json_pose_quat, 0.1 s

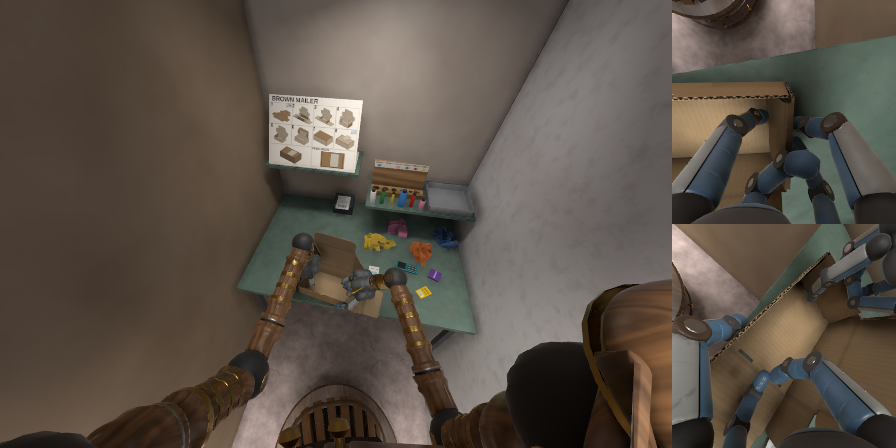R 564 -116 45, 34 57 -75, 91 -41 9, 141, tips 0 -81 179, -13 0 156, 2 80 179, -42 -1 178. L 654 44 38, 10 4 -99, -29 96 1, 0, tips 0 27 180, 41 -3 188, 2 28 108, -21 3 180. Base. Head -8 47. Camera 112 -13 972, 67 -10 -74, -14 -99 0
{"right": {"position": [0.564, -0.116, 0.045], "rotation": [0.154, -0.777, -0.520, -0.318], "gripper": 0.141, "thumb": [0.000, -0.081, 0.179], "index": [-0.013, 0.000, 0.156], "middle": [0.002, 0.080, 0.179], "ring": [-0.042, -0.001, 0.178]}, "left": {"position": [0.654, 0.044, 0.038], "rotation": [0.052, -0.145, 0.988, 0.011], "gripper": 0.000, "thumb": [0.000, 0.027, 0.180], "index": [0.041, -0.003, 0.188], "middle": [0.002, 0.028, 0.108], "ring": [-0.021, 0.003, 0.180]}, "base": [0.000, 0.000, 0.000], "head": [-0.145, 0.828]}

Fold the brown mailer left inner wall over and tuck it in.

{"right": {"position": [0.565, -0.115, 0.040], "rotation": [0.156, -0.775, -0.519, -0.325], "gripper": 0.128, "thumb": [0.000, -0.078, 0.178], "middle": [0.010, 0.079, 0.178], "ring": [-0.058, 0.011, 0.180]}, "left": {"position": [0.654, 0.045, 0.036], "rotation": [0.053, -0.145, 0.988, 0.014], "thumb": [0.000, 0.033, 0.180], "index": [0.048, -0.010, 0.187], "middle": [0.001, 0.025, 0.116], "ring": [-0.028, 0.003, 0.180]}, "base": [0.000, 0.000, 0.001]}
